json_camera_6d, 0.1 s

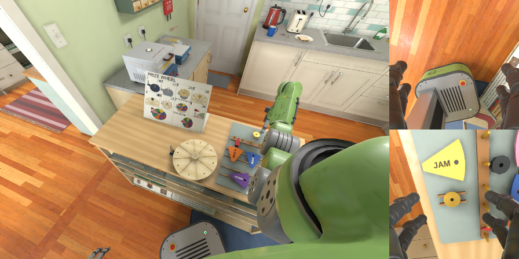R 411 -13 849, -2 62 78, -46 69 -56, 91, tips 18 -56 147, 18 51 147, -18 51 147, -18 -51 147. L -433 636 672, -2 62 79, -4 -79 61, 126, tips 18 74 147, 18 -74 147, -18 -74 147, -18 74 147. Base. Head -20 52. Camera 1613, 2 -62 -79
{"right": {"position": [0.411, -0.013, 0.849], "rotation": [0.890, 0.368, -0.269, -0.455, 0.690, -0.563], "gripper": 0.091, "thumb": [0.018, -0.056, 0.147], "index": [0.018, 0.051, 0.147], "middle": [-0.018, 0.051, 0.147], "ring": [-0.018, -0.051, 0.147]}, "left": {"position": [-0.433, 0.636, 0.672], "rotation": [-0.999, 0.017, -0.041, -0.038, -0.788, 0.614], "gripper": 0.126, "thumb": [0.018, 0.074, 0.147], "index": [0.018, -0.074, 0.147], "middle": [-0.018, -0.074, 0.147], "ring": [-0.018, 0.074, 0.147]}, "base": [0.000, 0.000, 0.000], "head": [-0.348, 0.910]}

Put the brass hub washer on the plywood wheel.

{"right": {"position": [0.392, 0.000, 0.887], "rotation": [0.932, 0.296, -0.208, -0.361, 0.730, -0.580], "gripper": 0.073, "thumb": [0.018, -0.048, 0.147], "index": [0.018, 0.039, 0.140], "middle": [-0.018, 0.039, 0.140], "ring": [-0.018, -0.039, 0.140]}, "left": {"position": [-0.433, 0.636, 0.672], "rotation": [-0.999, 0.017, -0.041, -0.038, -0.788, 0.614], "gripper": 0.126, "thumb": [0.018, 0.074, 0.147], "index": [0.018, -0.074, 0.147], "middle": [-0.018, -0.074, 0.147], "ring": [-0.018, 0.074, 0.147]}, "base": [0.000, 0.000, 0.000], "head": [-0.348, 0.910]}
